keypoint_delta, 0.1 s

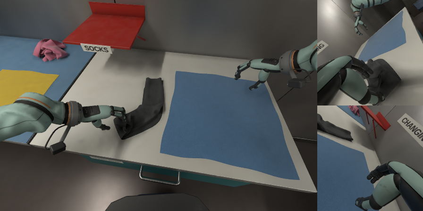R 311 332 347, -6 100 7, -59 -9 80, 46, tips 13 10 104, 18 68 105, 4 69 105. L -138 392 211, 24 96 12, -85 27 -45, 46, tips 13 -10 104, 18 -68 106, 3 -68 105. Base. Head -3 42. Camera 1286, 1 81 59, 100 -1 0

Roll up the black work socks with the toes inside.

R500499499502501497497500504t500500500i500500500m500500500 L506519512495500497504499499t500500500i500499500m500500500 B500500500 E500500
